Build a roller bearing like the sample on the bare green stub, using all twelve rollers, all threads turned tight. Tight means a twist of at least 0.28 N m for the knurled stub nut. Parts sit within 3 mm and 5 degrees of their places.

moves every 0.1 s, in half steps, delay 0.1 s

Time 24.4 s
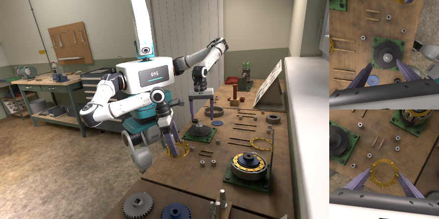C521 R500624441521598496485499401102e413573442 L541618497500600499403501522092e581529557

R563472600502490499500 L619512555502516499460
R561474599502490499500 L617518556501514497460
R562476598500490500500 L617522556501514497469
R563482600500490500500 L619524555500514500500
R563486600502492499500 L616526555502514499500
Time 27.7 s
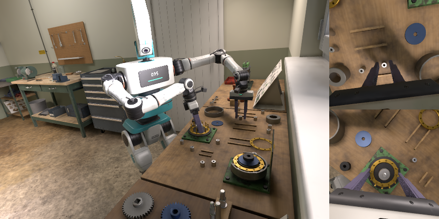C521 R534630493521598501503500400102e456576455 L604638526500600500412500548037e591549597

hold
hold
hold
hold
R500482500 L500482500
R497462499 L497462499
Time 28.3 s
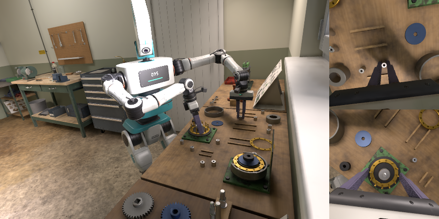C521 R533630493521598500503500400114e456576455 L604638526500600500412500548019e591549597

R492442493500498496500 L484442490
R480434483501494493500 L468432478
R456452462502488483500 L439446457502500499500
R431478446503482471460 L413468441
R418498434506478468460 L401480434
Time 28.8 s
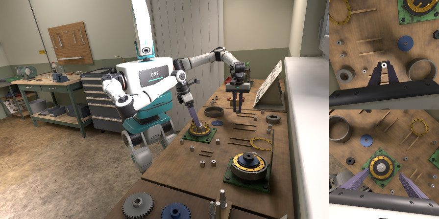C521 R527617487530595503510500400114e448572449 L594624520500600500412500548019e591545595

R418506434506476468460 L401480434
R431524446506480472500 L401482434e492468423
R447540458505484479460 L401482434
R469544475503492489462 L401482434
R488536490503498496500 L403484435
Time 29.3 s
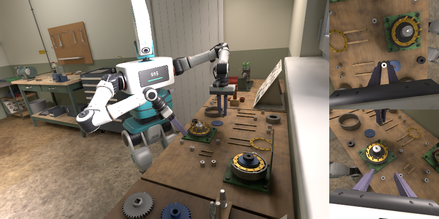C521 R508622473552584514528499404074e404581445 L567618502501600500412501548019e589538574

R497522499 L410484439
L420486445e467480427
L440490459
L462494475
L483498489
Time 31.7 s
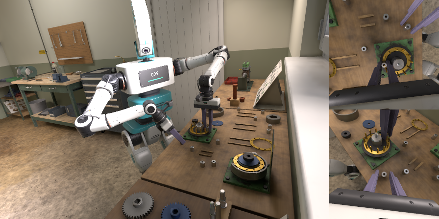C521 R507636473552584515528500404038e399588448 L544629487500600500412500548019e581540548

hold
hold
hold
hold
hold
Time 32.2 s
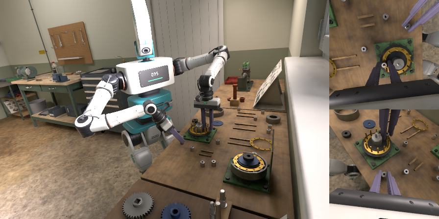C521 R507636473552584516529500404019e399587448 L544629487500600500413500549027e581540548

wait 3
R500482500 L500480500
R501460502 L504458500500498500500
R507434510500502500500 L523444497498492501500
R518418522500506500500 L549446495496486502511e510480533
R539424545498512501500 L587472489493476504500e518494543
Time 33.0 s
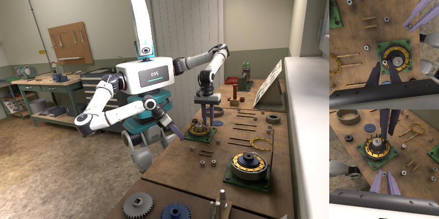C521 R508628474553584515528500404019e401585446 L546622486500600499412500547027e581537551

R558438569500516500500 L614502486491468505500
R572460582500520500500 L627516484490464503500
R575478587500520500500 L629518483489462501500
R570490583500520500500 L629518483489462501500
R563494573499518498500 L631518484488464499500
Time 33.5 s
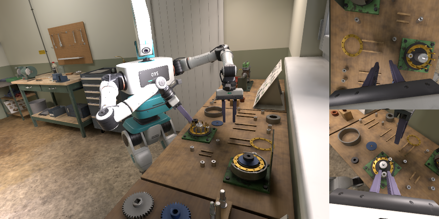C521 R523614492554584507513500401019e430581445 L576621482498600491402500519038e586540562

R547496557501514497500 L630516482486464498500
R530498536502510499500 L629516483487462498500
R514500518 L622516484489464497500e499518485
L611514483489468497500
R500500500 L585510485491476496500
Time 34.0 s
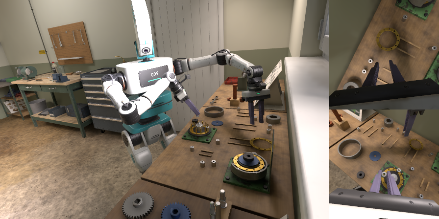C521 R535613505554584500501500400019e450580452 L610625478502598481401499485038e588547562

L555506489494484497500
L526502493496492497500
hold
hold
hold
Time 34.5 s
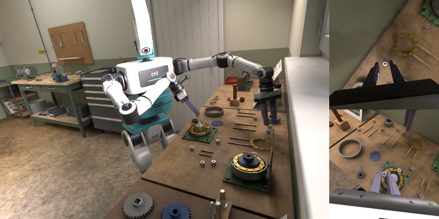C521 R535613505554584501501500400019e450581452 L624627476506597477404500472038e587550559

hold
hold
hold
R500518500 L498522501
R499536498500502500500 L496544505
R501536497 L496550505
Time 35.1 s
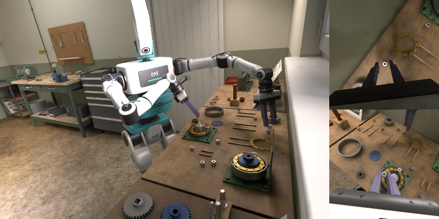C521 R535616505554584501501500400019e449581452 L623630476507597477404500472038e587551559

R500526500 L499540503
R500526500 L500522500
R500530500
R500534500
R500532500 L500500500
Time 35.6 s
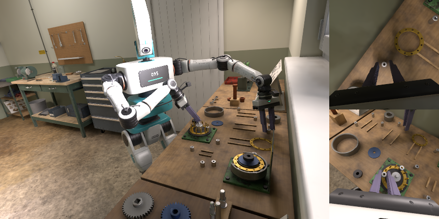C521 R535624505554584500501500400019e447586453 L623637477507597477404500472038e588554559

R500520500
R500506500
hold
R500502500500500500510 L500500500500500500462
R500502500500500500508
hold
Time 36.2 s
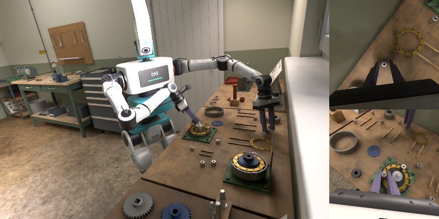C521 R535627505555584500501500400019e446588454 L623637477507597477404500472038e588554559

hold
hold
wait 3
R500478500 L500480500
R499456494 L496460500
R490446467498490501500 L479440502500502500500
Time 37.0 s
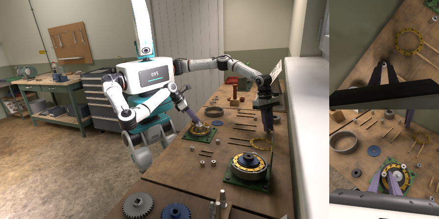C521 R535626505554584500501500400027e446588453 L623636477507597477404500472019e588554559

R478450432499480503511 L454434508500504500500
R469470401500470504500 L421448512500506500500
R464492383501464506500 L391470516501508502500e504462543
R461510378499462507500 L379484518503510501500
R462522380498462505500 L377484519501510502500
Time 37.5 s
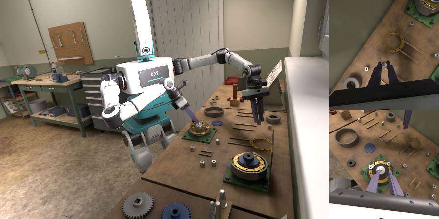C521 R528617485550586511521500402038e430580445 L607622479507597476403501476019e589544568

R464534388497464504500 L375484520502510504500
R468540399497468504500 L375484520502510504500
R476536424497476504500 L377484519501510502500
R485524449496486502500 L376484517501510502500e490474485
R492510477496492502500 L376484517501510502500e485468476
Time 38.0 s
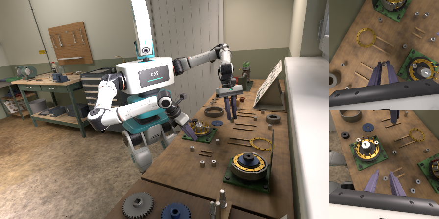C521 R519625457542588524549501413038e418579443 L573617484504597476401501485019e589538573

R496504493498498501500 L374486518501510502500
L376490517501512502500
R500500500 L379492518501512502500
L385496517501510502500
L397498515501508502500
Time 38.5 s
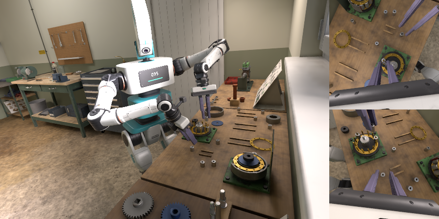C521 R518626454540588525552500415038e417580443 L540614490502597476400501495019e584530563

L422500511501506502500
L450500508e481484472
L475500504499502503500
hold
L500500500
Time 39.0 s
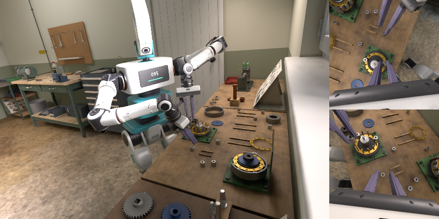C521 R518626454540588524552500415038e418579443 L522614492500597476400500499019e578526553

hold
hold
hold
hold
R498520501 L500518500499502498500
R497542504 L500534500
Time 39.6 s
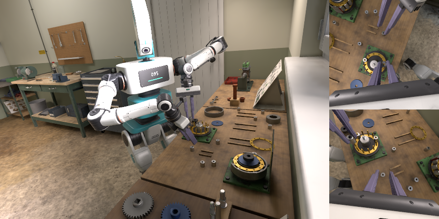C521 R518626454540588524552500415038e417579443 L522614492500597476400500500019e578526553

R497548504 L500534500500502500500
R498540501 L500528500
R500524500 L500526500
L500530500
L500534500
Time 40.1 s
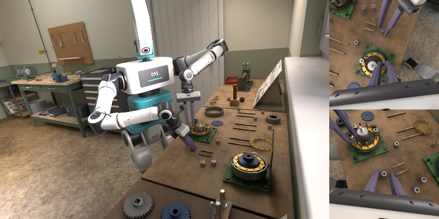C521 R518636454540588524552500415038e416584445 L522623492500597476400500501019e579530551

L500534500
L500520500
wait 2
R500500500500500500462 L500500500500500500510
L500500500500500500508
hold
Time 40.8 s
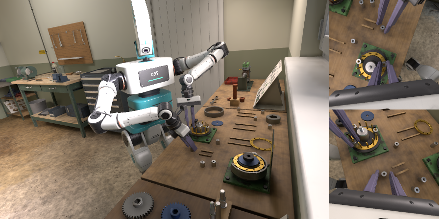C521 R518636454540588524552500415038e416584445 L522628492500597476400500501019e579534548

hold
hold
hold
hold
hold
L500482500
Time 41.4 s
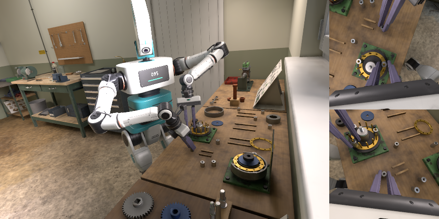C521 R518636454540588524552500415019e416584445 L522628492500597476400500501027e579534548

R500496500 L504462500e500474518
R500480500 L528448506502500499500
R500458504 L557446513504500500511
R505434522 L591466523507498501500
R511422546 L612490530509498500500
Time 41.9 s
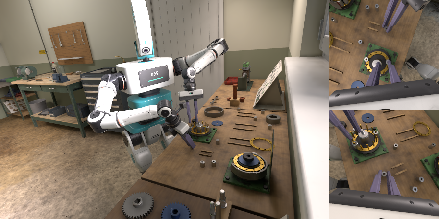C521 R518632455540588524552500415019e417582444 L528618494500597477400500501027e581529557

R518430578 L620504532509500500500
R522446608501502502500 L622508531509500500500e522526577
R525462622 L622512531509498500500e514522567
R526474624500502500500 L621514529508498498500e510524554
R525486618 L621518529510500497500e508524546
